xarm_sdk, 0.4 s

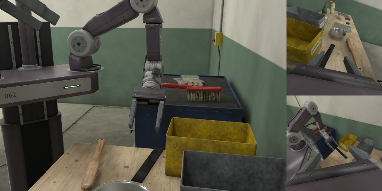R 403 -53 424, 2 82 -57, 99 6 13, 110. L 419 229 98, 58 -59 -55, -69 -72 4, 76. Camera 1086 -237 432, -79 55 -28, 57 82 0
right.set_servo_cartesian([403.1, -53.2, 424.2, 167.1, -54.4, 104.3])
right.set_gripper_position(850)
left.set_servo_cartesian([418.6, 229.4, 98.2, 175.5, -56.2, -40.0])
left.set_gripper_position(584)

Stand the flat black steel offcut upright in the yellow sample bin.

right.set_servo_cartesian([403.4, -53.9, 424.2, 167.0, -54.5, 104.4])
left.set_servo_cartesian([457.9, 196.2, 41.2, 179.6, -55.2, -50.6])
